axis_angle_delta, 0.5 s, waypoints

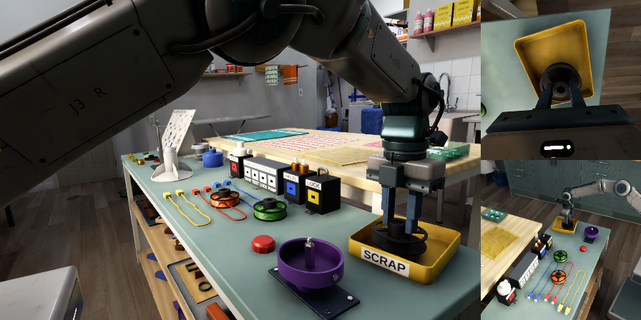R 718 39 68, 0 0 -100, 13 -99 0, 32. Base. Camera 291 -290 300, 35 91 -21, 93 -37 -6

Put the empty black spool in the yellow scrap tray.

position: 0.0 0.0 -2.4; rotation: 0.02 -0.98 0.19 0.1; gripper: 0.0
base: 0.0 0.0 0.0
